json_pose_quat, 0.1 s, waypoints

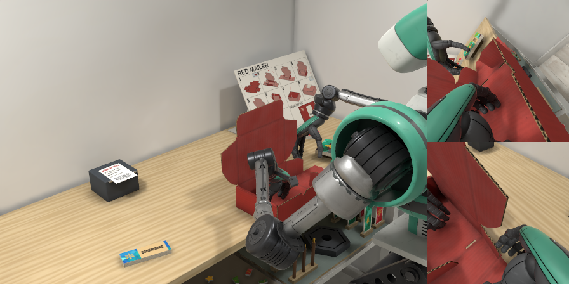R 531 -215 891, -46 27 -85, 84 44 -32, 60, tips 15 10 125, 21 85 125, 4 84 125, -13 85 122, -28 87 110. L 476 3 838, 21 1 -98, -12 99 -2, 58, tips 13 -10 124, 20 -82 125, 4 -84 125, -12 -85 121, -27 -83 111. Base. Camera -409 977 1644, 70 -58 -42, -65 -76 -3
{"right": {"position": [0.531, -0.215, 0.891], "rotation": [0.276, -0.530, -0.802, 0.016], "gripper": 0.060, "thumb": [0.015, 0.010, 0.125], "index": [0.021, 0.085, 0.125], "middle": [0.004, 0.084, 0.125], "ring": [-0.013, 0.085, 0.122], "little": [-0.028, 0.087, 0.110]}, "left": {"position": [0.476, 0.003, 0.838], "rotation": [0.107, -0.062, 0.992, -0.003], "gripper": 0.058, "thumb": [0.013, -0.010, 0.124], "index": [0.020, -0.082, 0.125], "middle": [0.004, -0.084, 0.125], "ring": [-0.012, -0.085, 0.121], "little": [-0.027, -0.083, 0.111]}, "base": [0.000, 0.000, 0.000]}

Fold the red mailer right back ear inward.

{"right": {"position": [0.511, -0.209, 0.892], "rotation": [0.277, -0.530, -0.802, 0.017], "thumb": [0.016, 0.010, 0.125], "index": [0.022, 0.084, 0.125]}, "left": {"position": [0.477, 0.005, 0.828], "rotation": [0.103, -0.066, 0.992, -0.007], "thumb": [0.015, -0.011, 0.124], "index": [0.021, -0.084, 0.125], "middle": [0.004, -0.083, 0.125], "little": [-0.028, -0.087, 0.109]}, "base": [0.000, 0.001, 0.001]}
